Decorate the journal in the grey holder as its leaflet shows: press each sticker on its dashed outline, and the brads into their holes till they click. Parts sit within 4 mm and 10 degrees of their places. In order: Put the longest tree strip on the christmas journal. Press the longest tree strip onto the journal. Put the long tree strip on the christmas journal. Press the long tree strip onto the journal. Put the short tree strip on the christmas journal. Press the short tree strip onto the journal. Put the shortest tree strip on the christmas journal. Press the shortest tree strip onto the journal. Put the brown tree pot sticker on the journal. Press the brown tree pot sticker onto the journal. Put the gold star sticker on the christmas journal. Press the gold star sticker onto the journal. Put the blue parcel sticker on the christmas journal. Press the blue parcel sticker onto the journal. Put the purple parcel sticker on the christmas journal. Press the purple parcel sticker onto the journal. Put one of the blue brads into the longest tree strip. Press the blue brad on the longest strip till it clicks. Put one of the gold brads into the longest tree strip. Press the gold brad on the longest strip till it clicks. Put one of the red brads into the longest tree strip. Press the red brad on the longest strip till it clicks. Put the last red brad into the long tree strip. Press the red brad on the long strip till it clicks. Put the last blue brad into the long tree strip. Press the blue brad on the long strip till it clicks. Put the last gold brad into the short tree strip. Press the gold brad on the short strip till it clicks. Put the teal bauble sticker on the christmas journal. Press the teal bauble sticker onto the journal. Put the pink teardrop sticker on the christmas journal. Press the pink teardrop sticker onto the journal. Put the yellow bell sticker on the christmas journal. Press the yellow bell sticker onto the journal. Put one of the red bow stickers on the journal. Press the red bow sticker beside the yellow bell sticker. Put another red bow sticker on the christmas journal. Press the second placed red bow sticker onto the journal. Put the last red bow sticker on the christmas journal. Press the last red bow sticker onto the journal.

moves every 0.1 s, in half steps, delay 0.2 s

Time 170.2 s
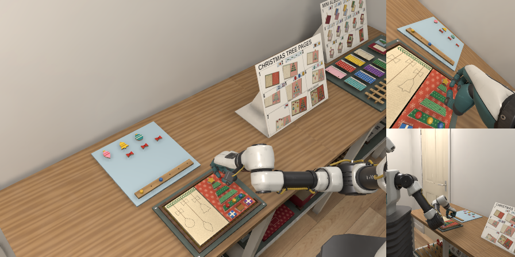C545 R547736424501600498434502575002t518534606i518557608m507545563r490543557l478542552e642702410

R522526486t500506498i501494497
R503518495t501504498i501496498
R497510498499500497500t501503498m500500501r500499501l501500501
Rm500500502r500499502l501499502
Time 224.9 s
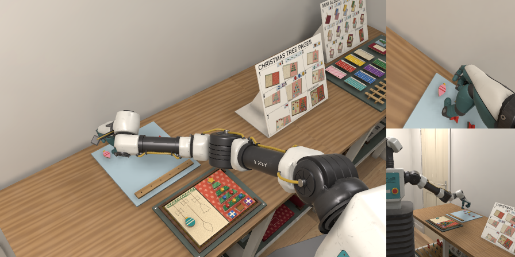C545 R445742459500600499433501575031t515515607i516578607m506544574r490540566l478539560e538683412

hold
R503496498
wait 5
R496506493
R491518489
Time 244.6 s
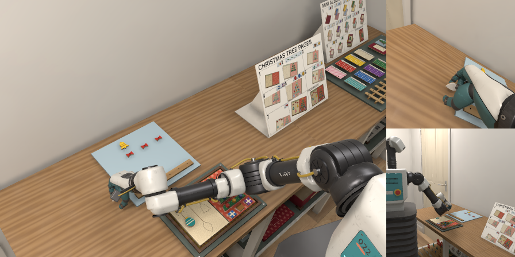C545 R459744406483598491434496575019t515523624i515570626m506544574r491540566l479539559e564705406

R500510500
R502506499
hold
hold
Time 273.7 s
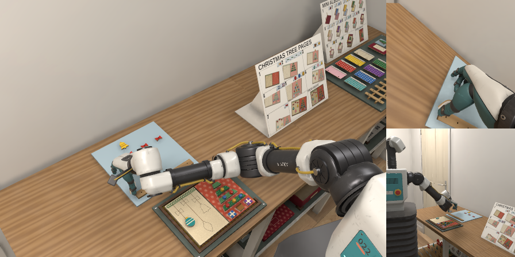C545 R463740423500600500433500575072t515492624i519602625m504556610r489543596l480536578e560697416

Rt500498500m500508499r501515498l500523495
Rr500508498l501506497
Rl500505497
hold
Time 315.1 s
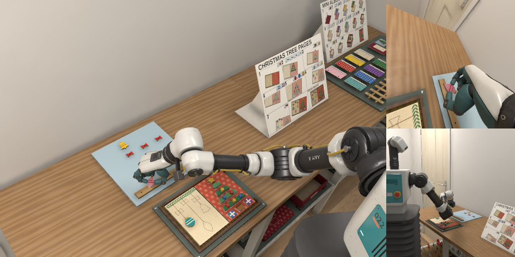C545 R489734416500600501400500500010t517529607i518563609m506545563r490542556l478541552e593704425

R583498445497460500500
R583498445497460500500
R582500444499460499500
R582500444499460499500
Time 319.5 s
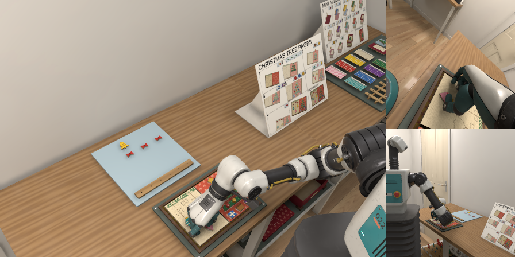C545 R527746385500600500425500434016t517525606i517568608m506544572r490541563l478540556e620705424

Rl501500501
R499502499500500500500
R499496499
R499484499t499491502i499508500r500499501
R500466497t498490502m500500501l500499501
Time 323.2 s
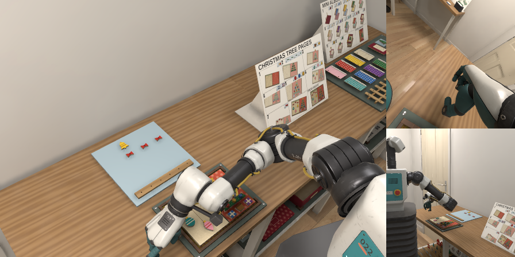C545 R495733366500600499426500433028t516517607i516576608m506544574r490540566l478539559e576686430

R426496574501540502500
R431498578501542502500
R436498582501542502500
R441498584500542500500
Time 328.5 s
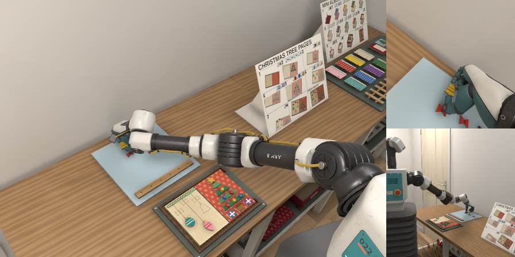C545 R455750469500600499433500574020t517522607i517569608m506544574r490540566l478539559e544686416

R503498498t500503499i501497499m500500499r500500499l501501499
Rt500505499i501494498m500500497r500500497l501501498
Rt500505499l501500497
Rt500503499i500496499m500500497r500500497l500500497
Rt500504498i500495498m500500497r500500497
Rt500505498i501494498m500500497r500500497l501501498
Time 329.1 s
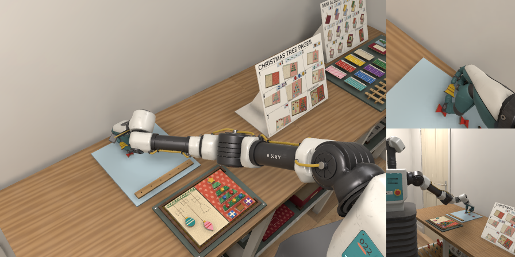C545 R455750469500600499433500574019t517522607i517569608m506544571r490540563l479539557e544686415

Rm500500497r500500497l501501498
hold
Rm500500497r500501497l500500498
R504492500
R504484500m500500497l500501498
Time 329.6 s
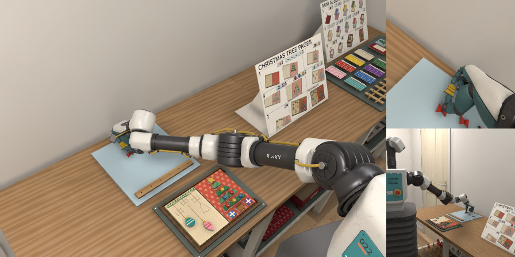C545 R455750469500600499433500574019t517523607i517569608m506544567r490540559l479540554e544686415

R502464499t500504499i501494498r500501499
R502442496t500501499i500496498m500501498l500501499
R507428481i500497499m500501501r500502500l500500501
R514424454500498500500m500500502r500501501
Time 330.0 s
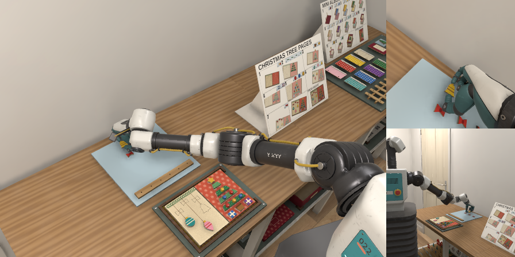C545 R455746469500600500433500575019t517523607i517569608m506544564r490541557l478541552e547684419

R522438422t500502499i501496499
R529464399499496498500t500503499i501495498m500500499
R536486388499494498500t500504499i501494498r499501499l500500499
R541496385t500504498r499501498
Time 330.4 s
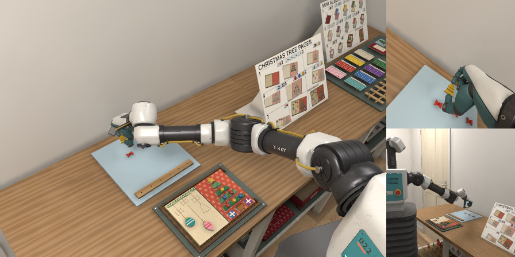C545 R457734462499600500433499574019t517523607i517569608m506544565r490542558l478541553e555680428

R547498386497496499500t500505498m500500499l500501499
R552498390497494499500
R555498392i501493497
R561498394500494500500
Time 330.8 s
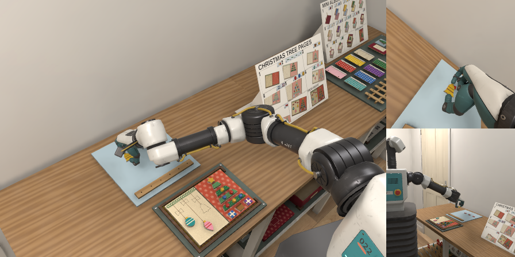C545 R466733437499600500430500572019t517523607i517569608m506545563r489543556l478542551e565675435

R565498396
R570498400499496498500
R572498403499496498500
R577498405499494498500
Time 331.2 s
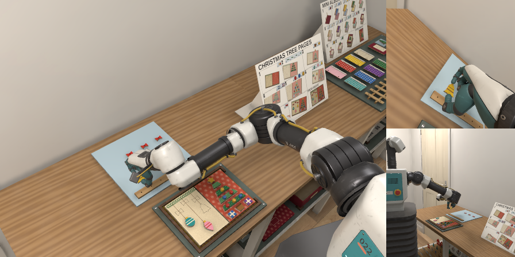C545 R479733416499600500428499569019t517523607i517569608m506545563r489543556l478542551e572681433

R582498409499494498500
R585498414499494498500
R582500423
R573500436500496500500
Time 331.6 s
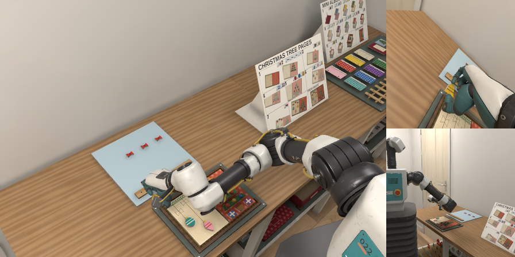C545 R492733400500600500425500567019t517523607i517569608m506545563r489543556l478542551e581694424

R556500451
R538500467
R521498480t499504498i501494498
R508498490t499502499i500496499
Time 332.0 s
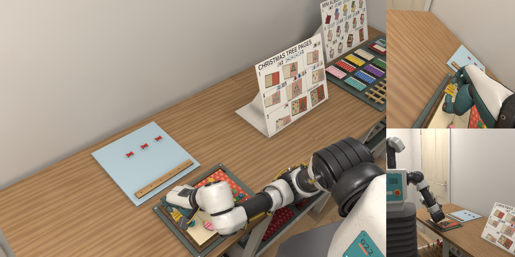C545 R507733387499600500424499565019t517523607i517569608m506545563r489543556l478542551e596710403

Rt499501499i500497499m500500501r500500501l501499501
Rm500500502r500499502
Rm500500503l501499502
hold
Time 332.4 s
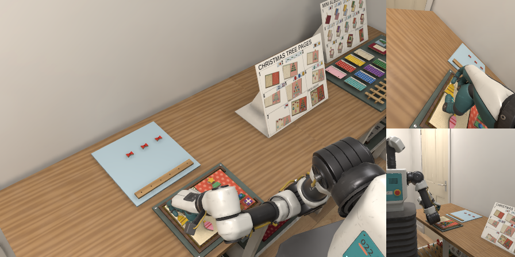C545 R510733385500600500424500565019t517523607i517569608m506545563r489543557l478542552e599713397

hold
R498500497
hold
R498500497
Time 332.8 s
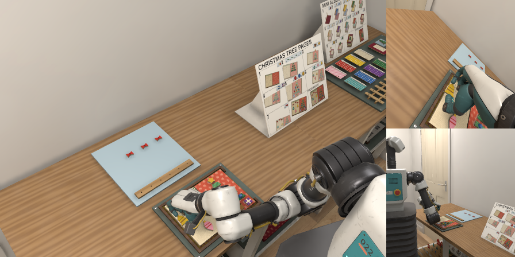C545 R510733385500600500424500565019t517523607i517569608m506545566r490542558l478541553e599713397

hold
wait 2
B496499492
B488496475
B480493460
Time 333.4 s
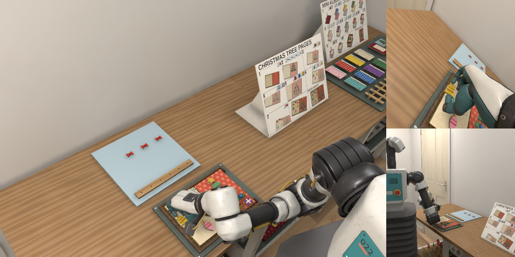C545 R510733385500600500424500565019t517523607i517569608m506545566r490542558l478541553e599713397

B477492454
R507496503 B480493459
B487495473
hold
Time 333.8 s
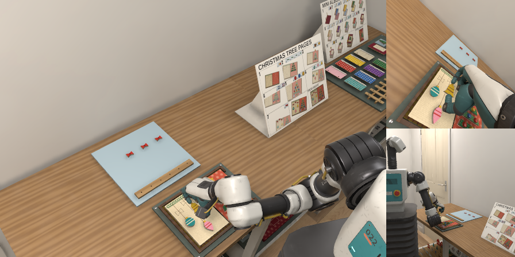C545 R523733399500600500431500572019t517523607i517569608m506545566r490542558l478541553e613713402

hold
hold
hold
hold
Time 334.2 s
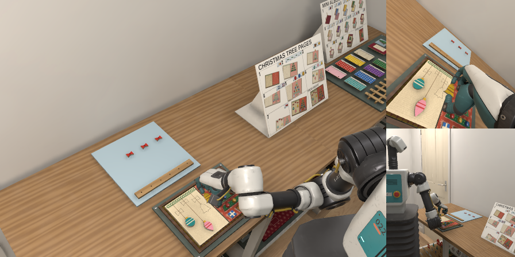C545 R528733405500600500434500575019t517523607i517569608m506545566r490542558l478541553e618713403

hold
hold
hold
hold
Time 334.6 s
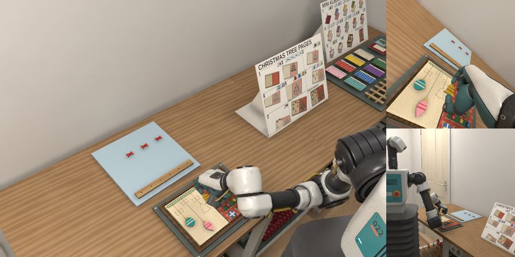C545 R529733406499600500434500575019t517523607i517569608m506545566r490542558l478541553e619713404

R497504497
R496514498502500499500
R497534497
R497548497
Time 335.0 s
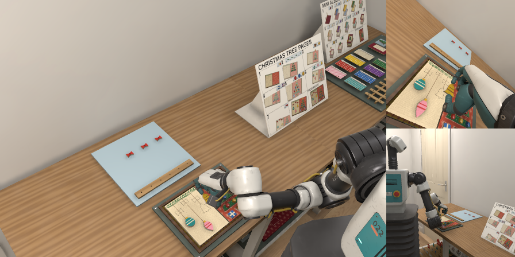C545 R529734406500600500434500575019t517523607i517569608m506545566r490542558l478541553e619713403

R500544497
R500526497
R500512497
R500506497
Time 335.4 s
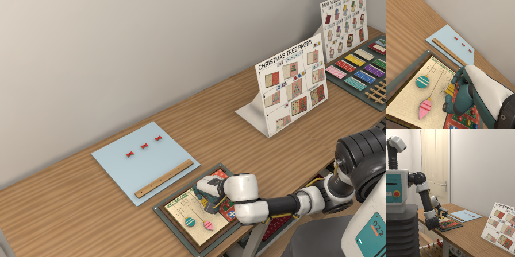C545 R528742406500600500434500575019t517523607i517569608m506545566r490542558l478541553e622714400

hold
hold
hold
hold
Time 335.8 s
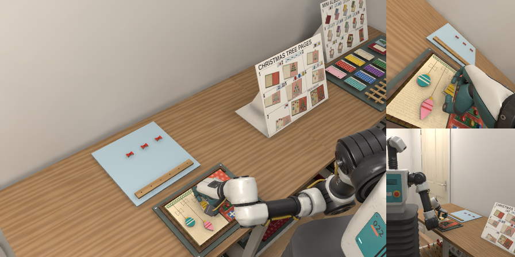C545 R529744405500600500434500575019t517523607i517569608m506545566r490542558l478541553e622714399

hold
R499496498
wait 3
R499506498500498500500
R500514500500496500500
R502516499
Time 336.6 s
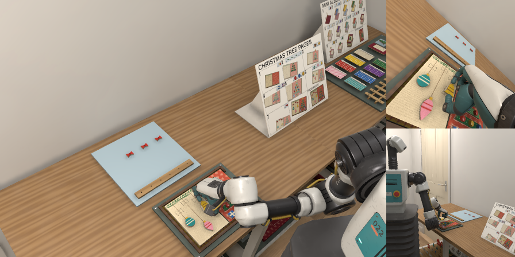C545 R528744406500600500434500575019t517523607i517569608m506545566r490542558l478541553e622714400

R500510497t500501499i500498499r500500501
R499504496i500499500r500500501
Rt500499500i500501500r500500499
R499502498t500496501i500503500r500500499
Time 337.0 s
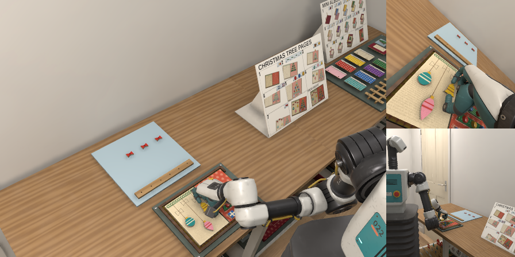C545 R529746406500600500433500574019t516523606i517569608m506545566r490542559l478541553e624713400

Rt500495501i500504500
hold
Rt500499500i499502500m500500502r500499501l500500501
Ri499502500
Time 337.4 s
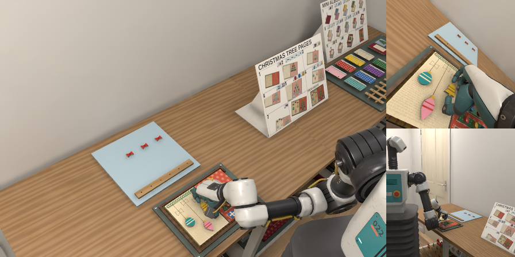C545 R529747406500600500433500574026t516518607i517573608m506545566r490542559l478541553e624713400

R499496498i500501500r500500501
R497488500t500501500m500499503r500500502l501499502
R494482502m500499504r500499504l501498503
R482484518m500499504r500499505
R471490530m500500503r500499503l500500502
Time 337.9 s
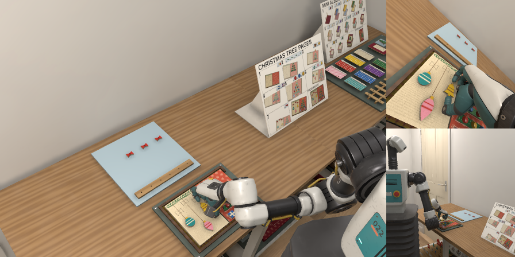C545 R528746406500600500433500574025t516519607i517575608m506544570r490541561l479540555e623713400

R477502525r500500502l500500502
R491512511m500500501
R499510498m500500501r500500501
hold
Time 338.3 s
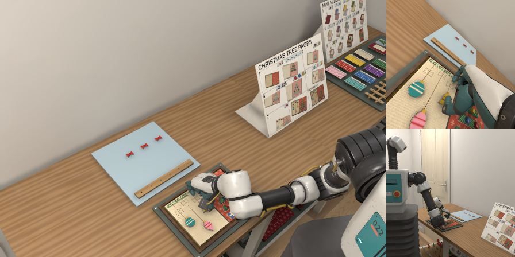C545 R524746411500600500433500574025t516519606i517575608m506543574r490540565l478539559e619710409

hold
R499504498
Rt501499501
R499500498
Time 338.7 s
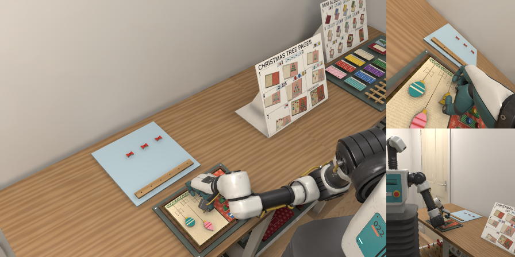C545 R524746411500600500433500574024t516520606i517575608m506543574r490540566l478539559e619710409

R499492498
R497474500t502510501i501489500l500500501
R496450501t500501500i500497499
R480440514t500504498i501495498m500500497r500501498l501501498
R453450538t500501500i501496500m500500501r500500501l501500500
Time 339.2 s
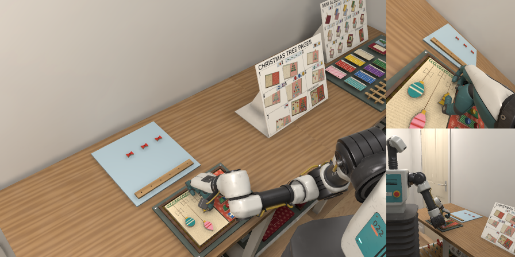C545 R524744411500600500433500574021t517522607i517572608m506543574r490540566l478539559e618710410

R429468561t500502500i500496501m500500501r500500501
R421484573t501502501i500497501l500500501
R423492579t501504500
R430496584t500503500
